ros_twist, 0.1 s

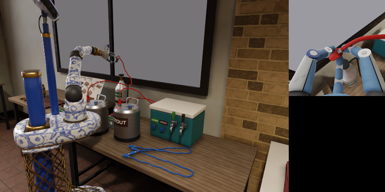R 521 522 589, 95 -4 -32, -25 -70 -67, 21, tips 0 -12 148, 17 11 147, -15 18 147. Base. Camera -65 -1329 752, 41 87 -26, 91 -42 1

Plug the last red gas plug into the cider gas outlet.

twist: {linear: {x: 0.000, y: 0.000, z: 0.000}, angular: {x: 0.00, y: 0.00, z: 0.00}}
gripper: {position: 0.006}
thumb: {thumb_x: 0.000, thumb_y: 0.000, thumb_z: 0.000}
index: {index_x: 0.000, index_y: 0.000, index_z: 0.000}
middle: {middle_x: 0.000, middle_y: 0.000, middle_z: 0.000}
cmd_vel: {linear: {x: 0.000, y: 0.000}, angular: {z: 0.00}}
